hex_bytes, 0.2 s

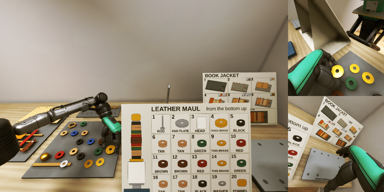R 446 214 191, 0 100 0, 33 0 95, 96, tips 15 -12 123, 21 106 124, 4 106 125, -13 107 122, -28 104 102. L -155 438 315, -17 88 -44, -93 0 36, 28, tips 15 -17 124, 15 -76 125, 6 -44 74, -10 -40 66, -21 -39 60. Base. Camera 465, 0 49 87, 100 1 0

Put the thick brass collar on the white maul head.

800800800800800800000800800800800800800800800800800800800800800800800800800800800800C558017E280180082E801800800800800800800800800800800800800
